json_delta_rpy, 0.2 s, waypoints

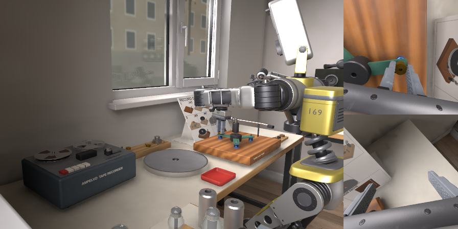R 549 -404 951, 54 -14 -83, -24 -97 0, 110. L 460 -38 816, 0 0 -100, 98 -20 0, 23. Base. Camera -435 1052 1172, 76 -62 -19, -63 -77 1

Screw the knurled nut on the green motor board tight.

{"left": {"position": {"x": -0.3, "y": -0.1, "z": -0.2}, "rotation": {"roll": 0.0, "pitch": 0.0, "yaw": -27.5}, "grip": 0.13}, "base": {"forward": -0.2, "left": 0.0, "turn_left": 0.0}}
